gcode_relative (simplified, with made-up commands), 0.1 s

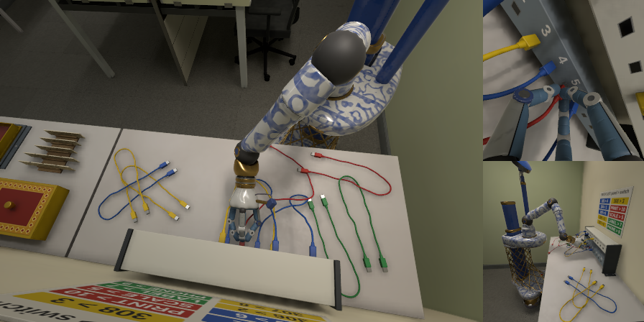R 702 26 884, 79 44 -43, 61 -67 43, 4, tips 0 -15 146, 1 0 144, -12 8 146. Base. Camera 742 92 1566, -32 -28 -90, -56 83 -5

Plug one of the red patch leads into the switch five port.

G91 G1 X0.9 Y0.5 Z-0.4 A0.0 B0.0 C-0.3 S8.5
M100 (thumb) 0.0 6.1 -5.1
M100 (index) -6.6 -4.0 -8.1
M100 (middle) 6.6 -4.0 -7.6
